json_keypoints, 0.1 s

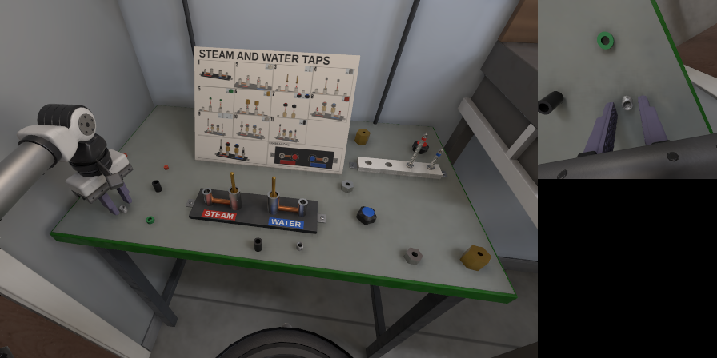R 585 417 29, 0 0 -100, -95 30 0, 28. Base. Head 8 46. Camera 250 12 517, 69 10 -72, 15 -99 0
{"arm": {"points": [585.2, 417.0, 149.1, 607.7, 409.6, 29.1, 562.3, 424.0, 29.1]}, "base": [0.0, 0.0, 0.000], "head": [0.148, 0.801]}

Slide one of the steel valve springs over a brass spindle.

{"arm": {"points": [585.2, 417.0, 139.1, 607.7, 409.6, 19.1, 562.3, 424.0, 19.1]}, "base": [-0.1, 0.0, 0.000]}
